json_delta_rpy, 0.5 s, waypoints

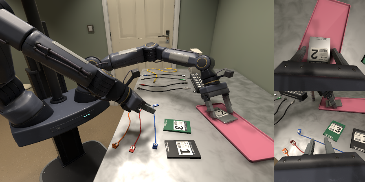R 486 198 68, 26 72 -65, 94 -33 0, 30. L 681 431 20, 53 -22 -82, -38 -92 0, 83. Camera 819 -171 377, -67 61 -42, 69 72 -5

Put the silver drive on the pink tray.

{"right": {"position": {"x": 0.0, "y": -0.1, "z": 0.0}, "rotation": {"roll": 0.2, "pitch": -0.1, "yaw": 0.7}}, "left": {"position": {"x": -4.4, "y": 1.6, "z": 54.1}, "rotation": {"roll": -0.2, "pitch": 0.2, "yaw": -0.2}}}
